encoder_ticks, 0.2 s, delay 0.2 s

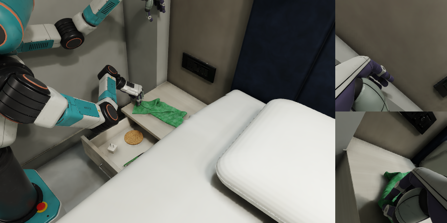R joints 64 -3 -59 64 -16 -95 96, 686 6 150, 12 -12 -99, 69 -70 17, 0, tips 17 44 121, 21 61 122, 4 52 124, -12 51 120, -28 53 107. L joints 98 1 -32 75 11 -92 31, 819 10 572, 26 0 -97, -97 0 -26, 60, tips 15 -10 122, 21 -85 123, 4 -85 123, -12 -86 120, -27 -87 105. Torso joints 36. Camera 28 -778 1035, 55 48 -69, 69 -73 4
2780,2011,1378,2781,1870,964,3139,0,17,44,121,21,61,122,4,52,124,-12,51,120,-28,53,107,3160,2055,1679,2896,2177,1005,2401,60,15,-10,122,21,-85,123,4,-85,123,-12,-86,120,-27,-87,105,36

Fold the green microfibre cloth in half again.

2789,2016,1362,2783,1888,960,3149,33,15,22,122,21,72,123,4,69,123,-12,70,120,-28,72,108,3161,2055,1679,2897,2177,1005,2401,60,15,-9,122,21,-85,123,4,-85,123,-13,-86,120,-28,-86,105,36
